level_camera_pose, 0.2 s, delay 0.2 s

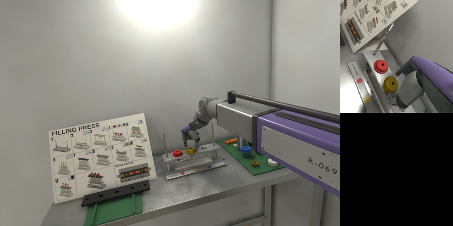R 39 401 758, -1 100 0, -64 0 77, 27, tips 15 16 122, 15 82 123, 7 34 77, -8 29 71, -18 30 62. Base. Camera 1366, -4 29 96, 99 14 0
R510600440499600500436500577027t500500500i500500500m500500500r500500500l500500500 B500500500

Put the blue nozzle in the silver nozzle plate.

R515580440501600501439500579026i500497500m499502507r499502505l500502507
